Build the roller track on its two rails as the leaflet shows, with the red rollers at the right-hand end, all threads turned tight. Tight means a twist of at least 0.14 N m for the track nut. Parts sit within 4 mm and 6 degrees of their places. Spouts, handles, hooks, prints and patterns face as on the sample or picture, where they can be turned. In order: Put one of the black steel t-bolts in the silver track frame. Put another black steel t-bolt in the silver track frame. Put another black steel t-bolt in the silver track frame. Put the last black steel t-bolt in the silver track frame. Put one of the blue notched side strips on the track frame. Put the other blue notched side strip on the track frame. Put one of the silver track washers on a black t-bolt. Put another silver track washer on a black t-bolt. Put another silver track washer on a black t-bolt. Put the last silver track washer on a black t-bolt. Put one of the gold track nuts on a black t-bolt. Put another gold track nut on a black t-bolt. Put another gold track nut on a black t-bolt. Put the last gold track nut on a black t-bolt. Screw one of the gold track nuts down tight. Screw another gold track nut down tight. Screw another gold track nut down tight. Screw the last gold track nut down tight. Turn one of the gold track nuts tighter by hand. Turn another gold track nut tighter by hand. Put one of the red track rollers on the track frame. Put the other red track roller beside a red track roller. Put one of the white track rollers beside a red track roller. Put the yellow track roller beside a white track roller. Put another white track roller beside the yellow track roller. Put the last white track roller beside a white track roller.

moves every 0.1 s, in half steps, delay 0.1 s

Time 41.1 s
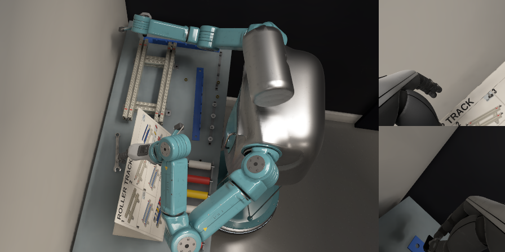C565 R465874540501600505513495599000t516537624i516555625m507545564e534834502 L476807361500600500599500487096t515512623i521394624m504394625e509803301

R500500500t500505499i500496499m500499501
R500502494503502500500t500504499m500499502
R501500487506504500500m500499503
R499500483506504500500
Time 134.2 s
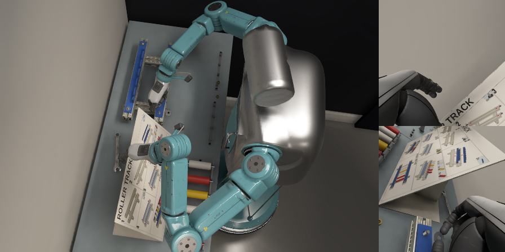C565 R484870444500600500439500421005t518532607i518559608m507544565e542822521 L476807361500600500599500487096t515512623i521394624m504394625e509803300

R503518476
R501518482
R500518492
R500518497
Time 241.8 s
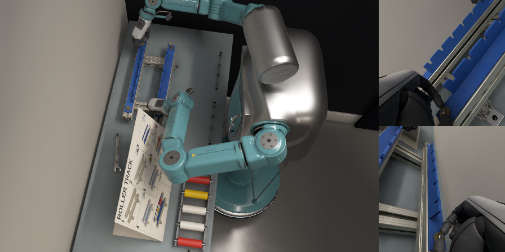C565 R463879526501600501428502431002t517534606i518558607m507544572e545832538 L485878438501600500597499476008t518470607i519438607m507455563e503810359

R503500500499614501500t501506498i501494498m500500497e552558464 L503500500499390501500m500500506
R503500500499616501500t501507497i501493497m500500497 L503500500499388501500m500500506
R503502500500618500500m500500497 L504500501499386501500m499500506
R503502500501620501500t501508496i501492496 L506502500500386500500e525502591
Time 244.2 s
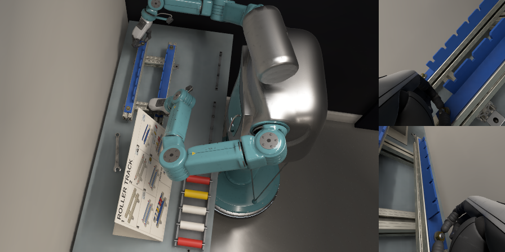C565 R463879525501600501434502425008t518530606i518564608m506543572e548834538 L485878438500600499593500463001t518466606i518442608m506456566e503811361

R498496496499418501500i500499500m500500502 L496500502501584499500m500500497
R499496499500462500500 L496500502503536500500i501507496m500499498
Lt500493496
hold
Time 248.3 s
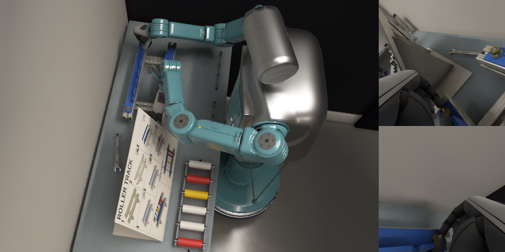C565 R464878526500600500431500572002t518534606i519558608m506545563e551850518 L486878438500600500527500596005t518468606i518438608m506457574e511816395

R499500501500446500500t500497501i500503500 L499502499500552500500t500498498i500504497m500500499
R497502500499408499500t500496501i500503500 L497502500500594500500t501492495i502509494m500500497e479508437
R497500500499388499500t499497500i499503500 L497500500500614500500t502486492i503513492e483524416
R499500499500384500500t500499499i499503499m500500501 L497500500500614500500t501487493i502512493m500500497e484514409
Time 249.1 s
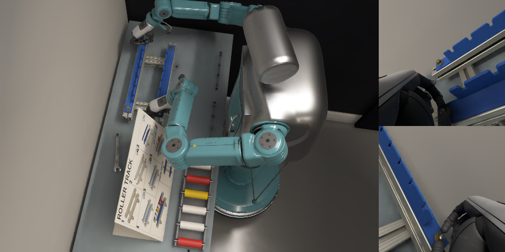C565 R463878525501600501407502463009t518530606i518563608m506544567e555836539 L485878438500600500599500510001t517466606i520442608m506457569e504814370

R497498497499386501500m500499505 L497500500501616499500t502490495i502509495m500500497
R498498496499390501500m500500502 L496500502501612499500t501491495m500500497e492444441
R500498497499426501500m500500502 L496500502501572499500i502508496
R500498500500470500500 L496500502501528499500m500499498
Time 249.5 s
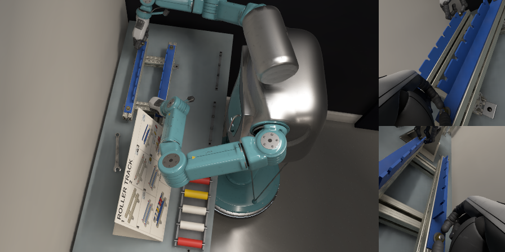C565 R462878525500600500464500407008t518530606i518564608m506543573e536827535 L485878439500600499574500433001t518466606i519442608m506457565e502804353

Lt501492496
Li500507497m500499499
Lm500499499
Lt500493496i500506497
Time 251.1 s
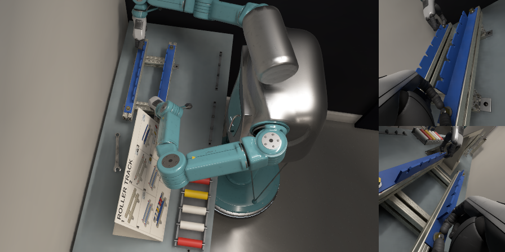C565 R462878525500600500483500401002t518534607i518559608m506543574e530824532 L484878438500600500564500423004t518467606i518441608m506455562e502802352

R502502504500600500500t501513492i503487491 L503500500500404500500i499496500m500501503
R502502504500610500500t501511494i502489493m500500497 L503498500500392500500m500501506e510552569
R501502501499612501500t501512494i502488493m500500497e587544507 L503500500500390500500
R501500501499614501500t501511495i502489494m500500497e566556479 L503500500499390501500m500500506
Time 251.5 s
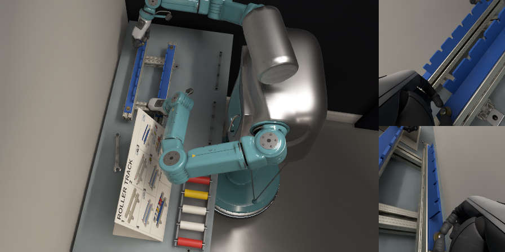C565 R463878525501600501429502430001t518534606i518558607m506544571e548832539 L484878438501600500597499475008t518470606i518437608m506456565e503812360

R503500503499614501500m500500497 L503500500499388501500t499500500m500500506
R501502501501616501500t501510495m500500497e521554445 L503500500499388501500
R503502500501618501500t501509496i502490495m500500497 L504502501497386500500m500500503e533520594
R503502500501620501500i502491495m500500497 L506502503499386499500e518480593
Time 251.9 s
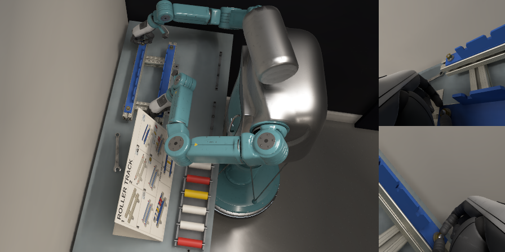C565 R463878526501600500400501505001t517534606i518558608m506544567e557843533 L485878438500600501585500553009t518470606i518436608m506456573e508821379

R501500501500610500500m500500497 L504500501500396500500e506460579
R501500499500568500500t501508496m500501498 L501498501499436501500
hold
Ri501492496m500501499
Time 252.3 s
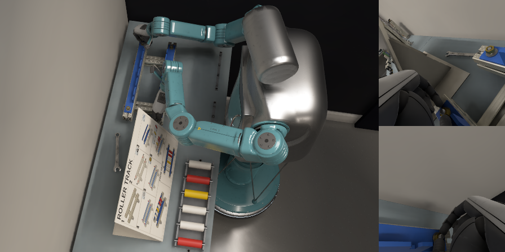C565 R464878526500600499429501570001t517534606i519558608m506544563e551850518 L486878438500600500531500595009t517470606i518436608m506456574e511817394

hold
L499500499
Rt501507497
hold
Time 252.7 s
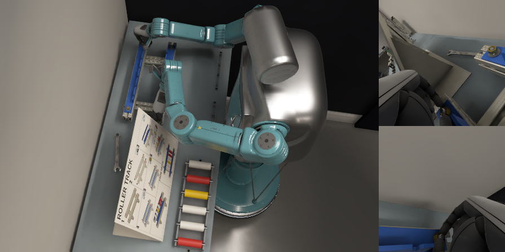C565 R464878526500600500430500571002t518534606i518558608m506545563e551850517 L486878438500600500530500595009t517470606i518436608m506456574e511817395

hold
R499502501500504500500t501505498i501495497 L499500501500494500500t500497500i500504500e499492504
R499502501500506500500t500501499i500498499 L497500500500492500500t500495500i500505500e499492507
R500502500500500500500t500499500i500501500 L499500499500498500500i500505500e499494501
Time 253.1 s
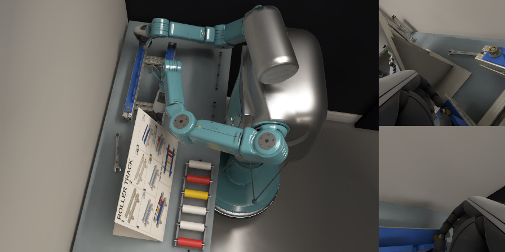C565 R464878526500600500431500572002t517534606i518558608m506545563e551850517 L486878438500600500528500596006t517469606i518438608m506456574e511816395

R500502500501484499500t500498500i500502500 L500500500500514500500i500504500
R499502501501446499500t500497500i500502500 L499500499500554500500t500502500i500501500
R497502500500408500500t500497500i499503500 L497502497500592500500t501497497i501506496m500500499e479510434
R497500500499388501500t500497500i499504500 L497502497500610500500t501490494i502511493m500500497e484528414
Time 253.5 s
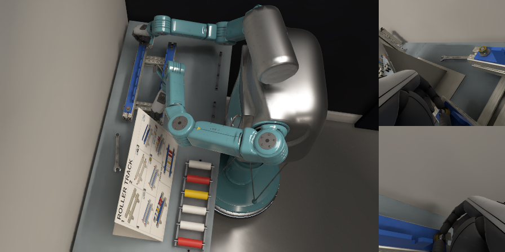C565 R463879526501600501414500552005t517532606i518559608m506545563e553849521 L485878438500600500551500586003t517467606i518441608m506456574e509815392

R499500499497384500500t500499500i499504500 L499500499500614500500t502486492i503513492e484516406
R496498499499386499500i499503500m500499502 L497500500500616500500t501487493i502512493m500500497
R497498500499386501500i500502500m500499505e469450539 L496500502500616500500m500500497
R497498500499384501500i500501500m500500506 L496500502500614500500t502488494i503512494m500500497
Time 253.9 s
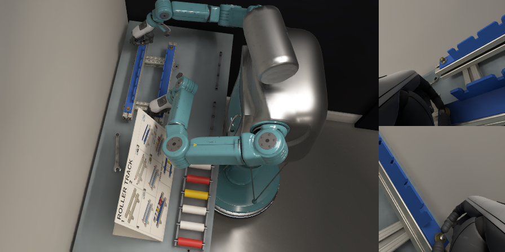C565 R463879525502600501404502471009t517530606i518564608m506544564e556839537 L485878438500600500598500518002t517467606i518442607m506456570e505817373

R496498499499384501500i500499500m500500506 L496500502501614499500i502511495m500500497
R497498497499384501500i500499500m500500505 L496502502501616499500t502489494i501510495m500500497
R498498496497392500500m500499504 L497502500501608499500t502491495i498508495m500500497
R499498499499432501500m500499503 L496500499501568499500i500508495m500500497
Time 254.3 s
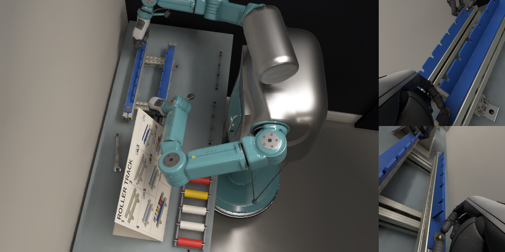C565 R463879525500600500458500409009t517530606i518564608m506544571e541830537 L485878439500600499579500439001t517466606i520443608m506456566e503807355

R500498500500474500500m500500502 Lt502492496i500508496
Lt501493496i500507496m500499498
Rm500501501
Rm500500501 L497502500i501506497
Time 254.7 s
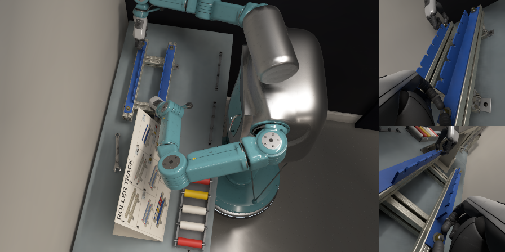C565 R463878525500600500478500403008t517530606i518564608m506543573e532825533 L484878438500600500565500424002t518466607i518443608m506456563e502803351

L497502500500500500500t501494496
hold
R500502500500496500500t500505500i500495500 L497502500500502500500t500497498i500503498
R499502499500486500500 L499502501500506500500t499500500i500501500
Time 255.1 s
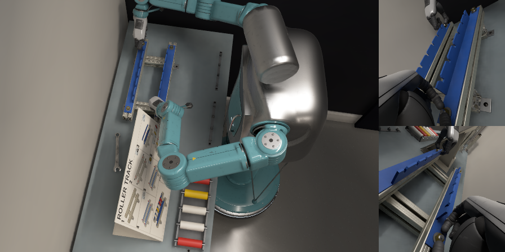C565 R463878525500600500478500403008t517530606i518563608m506543574e532825533 L484878438500600500565500424002t518466606i518443608m506455563e502803351

R499502499500488500500i500495500 L497502500500502500500t500501500i500499500
R497500500500500500500t500501500i500499500 L497502500500494500500t500502500i500498500e499498504
R500502503500530500500t501501499i501496498m500500499 L500502500500468500500t500503501i500497500e502516510
R500502503500572500500i501497498m500500498 L503502500500428500500t500504501i500497500
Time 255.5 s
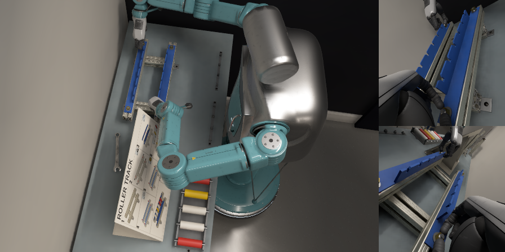C565 R462878525500600500480500402002t518534606i518559608m506543574e530824532 L484878438500600500567500426004t518468606i518441608m506455563e502802352

R502502504501602499500t500503498i501495498m500500497 L503500500500400500500t500504500i500497500e509556549
R502500504500612500500t500504498m500500497e600546527 L501498499500392500500t499501499i499497500m500501504
R503500503499614501500t500505498i500495498m500500497 L501500499499390501500t499499499m500500506
R501502501500614503500i501494498 L501500499499390501500t500498500m500500506e519546591
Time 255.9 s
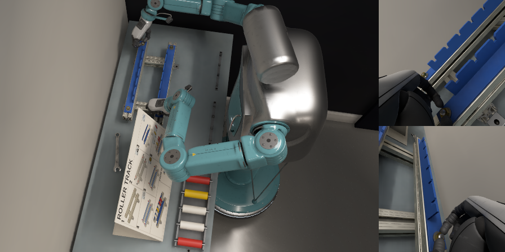C565 R463879525501600501420501440002t518534606i519558607m507543571e548833539 L484878438501600500599499487009t518471607i518438608m506456565e503812360

R501502501501614501500t501506498m500500498e541544473 L503500500499388501500i500499500m500500506
R503502500499616501500t501506497i501493497m500501498 L504500501500386500500m500501505
R501502501499620501500t501507497m500501498 L504502501499386499500m500500502e530518594
R501502501501620501500t501508496i501492496m500500498 L504502501499386499500m500500502e515474593
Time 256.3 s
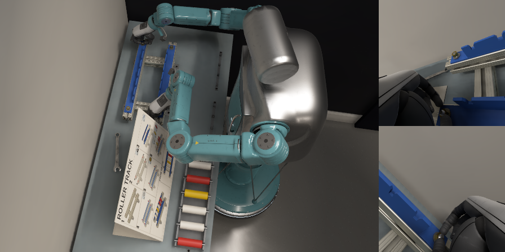C565 R463878526501600499402501519002t518534606i518558608m507544568e557842534 L485878438501600501577499564008t518470607i518436608m506456572e508822379

R501500501503606500500t501509496i502491496m500500497 L503498503499400501500m500500502e506456579
R500500500501562501500 L501498501499442501500
R499500501501522501500m500501497
Rt501509496 L500500500500498500500
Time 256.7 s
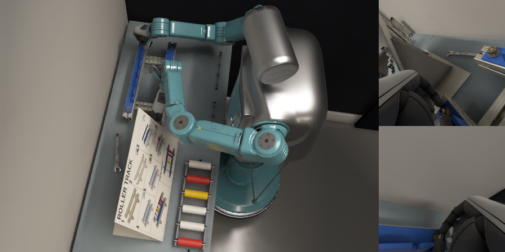C565 R464878526500600500428500570002t517534606i519558608m507544565e552849520 L486878438500600500531500595008t518470607i518436608m506456574e511817394

Rt501508496i501493496
Rm500500499
Rt501507496 L499500501
Rt501506497i501494497 Lt500499500i500501500
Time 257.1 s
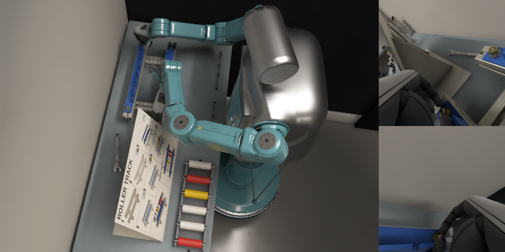C565 R464878526500600500430500571002t518534606i519557608m507545563e551849520 L486878438500600500530500596008t518470607i518436608m506456574e511817394

R497502500500504500500t500503499i500497499 L500500500500496500500t500495500i501505500
R497502500499506499500t500499500i500501500 L499500499500492500500e499492504
R497502500500502497500 Li501505500e496492502
R499502501501492499500t500498500i500502500 L499500499500504500500t500500499i500501500
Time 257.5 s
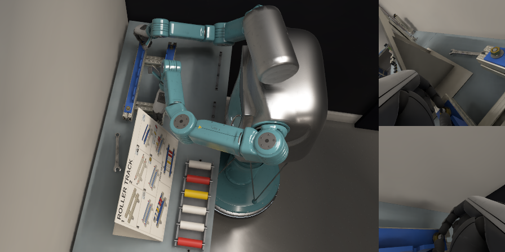C565 R464878526500600499431500573003t517533607i519558608m507545563e551849519 L486878438500600500526500596002t518466607i519440608m506456574e511816395

R499502501500458500500t501497500i500503500 L500502500500528500500t500499498i500503498m500500499
R497502500500416500500t500496500i499505500 L499502501500556500500m500500498e489500468
R497502500500392500500t500496500 L500500503500550500500t500498499i500504499m500500497
R497500500500386500500t500499500i500504500m500500502 Lt500497499
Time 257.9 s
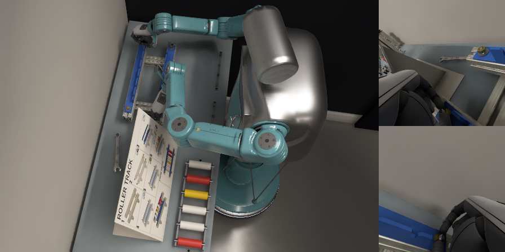C565 R463879526501600501408501539009t518529606i519562608m507545563e555847526 L485878438500600500550500587002t518466606i518442607m507456573e509816391

R497500500497386500500t500501500i500502500m500499506 L500502503500504500500t500496499i501504499m500500498
R497498500497388500500t500502500i499501500e479452543 L501502501t500495498i501505498m500500498
R497498500499390501500m500499505 L500502500t500494497i501506497m500500497
R497498497499390501500m500500503 Lm500500497
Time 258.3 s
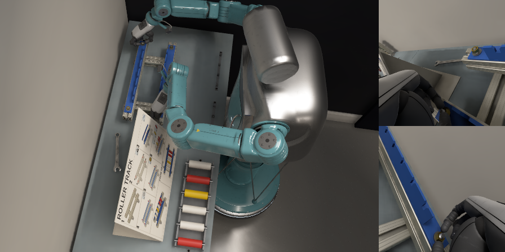C565 R463879525501600501409501459009t518529606i518564608m507544568e555836539 L485878438500600500554500584002t518466606i519442608m507456570e508815390

R499498499499390501500m500500503 Lt500493497i501507497m500500497
R498500496499386501500m500500503 Lm500500497
R498498496499410501500m500500503 Lt501492496i502508496
R499496499500454500500 Lt501491496m500499498
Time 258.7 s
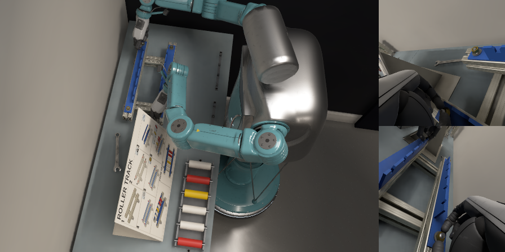C565 R462879525499600500466500406009t518530606i518564608m507543572e539828536 L485878438500600500554500584002t517466606i518442608m507456566e508815390

Lm500499498
Lm500499498
R500502500 L500502500t501492496
R499502499500494500500t500505500i501495500 L500502500500502500500t500496498i500504498
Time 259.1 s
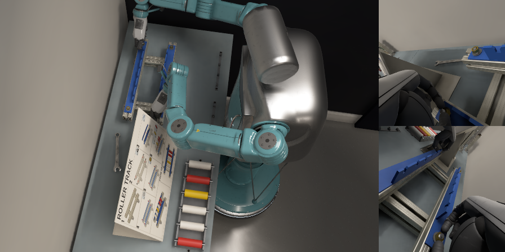C565 R462878525500600500477500403009t518530606i518564608m507544574e532825534 L485878438500600500554500584002t518466606i520442608m507455564e508815390

R499502499500480500500 L499502499500506500500t499500500i500501500m500500501
R501502499501480499500i500495500 L499502499500504500500t500501500i500499500
R501500499501494499500i500499500 L500502497500494500500t500502500i500498500
R500502500500524500500t501503497i501494497m500500499 L501502499500490500500t500503500i500497500
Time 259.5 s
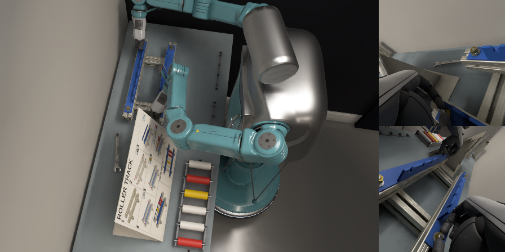C565 R463878525500600500488500401003t518534607i518560608m507544574e529823532 L485878438500600500556500583003t517467606i519442608m507455564e508815389

R500502503500560500500t501510494i502488493m500500497 L501500501500492500500t500504500i500497500
R502500504500582500500t502512493i503487492 Li499496500m500501502
R502500504500590500500i502489494m500500497 L500500500500498500500t500501500m500501505
R503500503500592500500i502487494m500500497 Lt500499500m500500506
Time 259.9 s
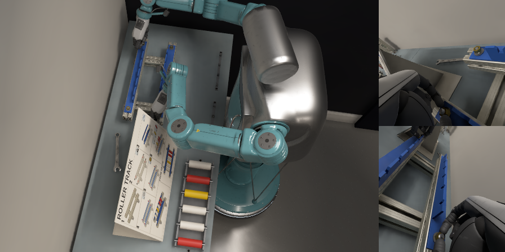C565 R462879525500600501446501416002t517534606i521558607m507544571e540829537 L485878438500600500552500586009t517471606i519438608m507456566e509816390

R503502500499592501500i499488494m500500497 L500500500i499499500m500500506
R503502500499592501500m500500497e557528504 Lm500500505
R503502500499592501500t503511494i499489494m500500497
R501500501499572501500t503510495i502490495m500500497
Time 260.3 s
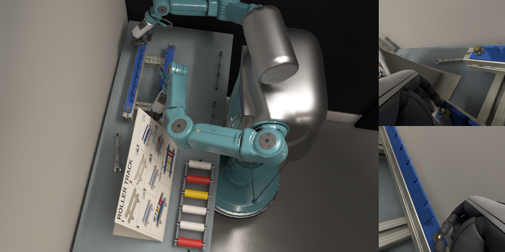C565 R463878526501600500405501467002t516534606i518558608m507544567e554834541 L485878438500600500551500586008t517470606i518436608m507456573e509816390

R501500499499536501500i502491495m500500497
Rt504509495
Rt504508496i501492496m500501498
Ri501493496
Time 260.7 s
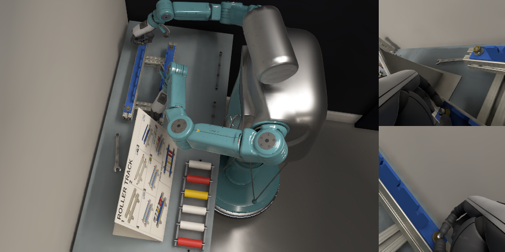C565 R463878526500600500400500491002t516534606i519557608m507544564e558838539 L485878438500600500551500586008t517470606i518436608m507456574e509816390

R500502497501502499500t502504498i501496498
R500502497501506499500t499500500i501500500m500499501 L498500496
R501502496500504500500t499499500i500501500
R501502496500496500500t500498500i500502500 L500500497
R500502497500492500500t501497501i500503500
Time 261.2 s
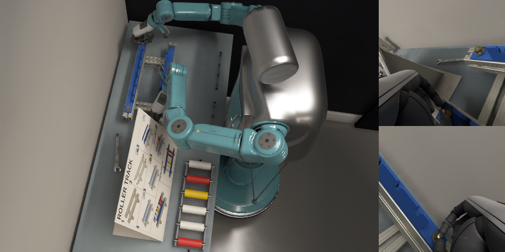C565 R463878526500600500400500494002t515534606i519558608m507544564e558838539 L485878438500600500551500586008t517470606i518436608m507456574e508816390

Rt501496501i500503500
R499500501500498500500t500496501i499503500 L500500500499498499500
Rt500497500
Rt500500499i499503500m500500502 L500500500500500500500
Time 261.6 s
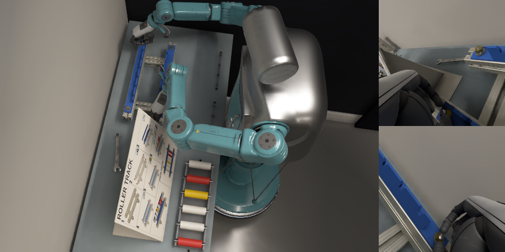C565 R463879525500600500401500490008t516530607i519561608m507544564e558838539 L485878437500600500551500586008t517470606i518436608m507456574e509816390

R500500500500484500500t501502499i500502500m500500506 L500500500500498500500t500495500i500505500
R500500497500454500500i500501500 L500502500500494500500
R499498499500432500500t501501500m499500506 Li500505500
R499498499500426500500m499500505 L500500500500502500500t500501499i500501499
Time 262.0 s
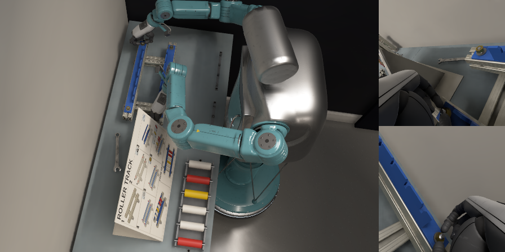C565 R463879525500600500403500475009t517530606i518564608m507543569e557836540 L485878438500600500549500587004t517467606i518440608m507456574e509816390

R499498499500424500500 L500500500500522500500t501499499i501502498m500500499
R500500497500424500500 L499502501500550500500t501498499i501503498m500500498e493506466
R500500497499440501500 L499500504500552500500m500500497
R499498499499470501500m500500501 L500500503500530500500
